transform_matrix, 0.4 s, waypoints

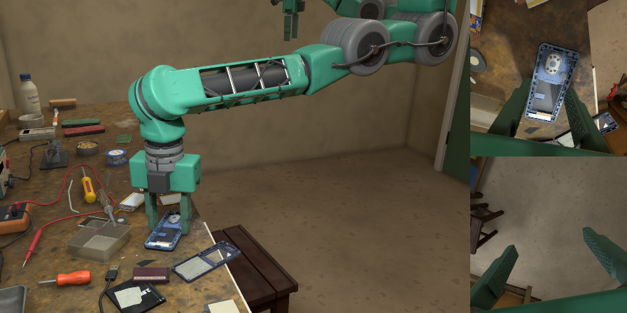R 446 -436 1005, 0 0 -100, 0 -100 0, 104. L 376 635 768, 0 -1 -100, -98 -19 0, 49. Base. Camera 32 1178 1160, 35 -86 -37, -93 -37 0
right matrix: 1.000 0.000 0.001 0.446 0.000 -1.000 0.002 -0.436 0.001 -0.002 -1.000 1.005; gripper: 0.104
left matrix: 0.188 -0.982 0.005 0.376 -0.982 -0.188 -0.008 0.635 0.009 -0.003 -1.000 0.768; gripper: 0.049
base: 0.000 0.000 0.000

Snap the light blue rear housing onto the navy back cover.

right matrix: 1.000 0.000 0.000 0.444 0.000 -1.000 0.000 -0.438 0.000 0.000 -1.000 1.006
left matrix: 0.188 -0.982 -0.002 0.375 -0.982 -0.188 -0.011 0.634 0.010 0.004 -1.000 0.770; gripper: 0.040
